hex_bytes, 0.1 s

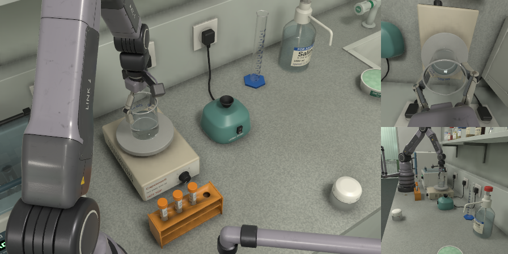R -127 655 680, 0 100 0, -62 0 -78, 72. Camera 823, -2 72 69, 100 2 0

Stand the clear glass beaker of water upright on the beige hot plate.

80080080080080080058B
